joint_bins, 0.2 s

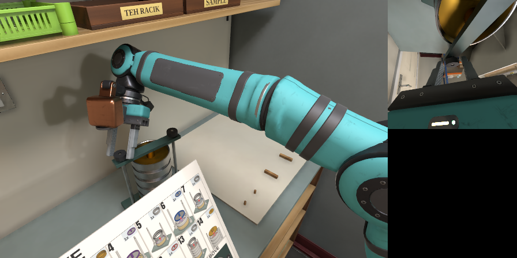R joints -18 19 70 35 106 -110, 717 348 1054, -43 44 -79, -72 -69 0, 44. Base. Camera 252 413 1407, 71 -43 -56, -54 -84 -3

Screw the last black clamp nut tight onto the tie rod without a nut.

128 128 128 129 128 128 102 128 128 128
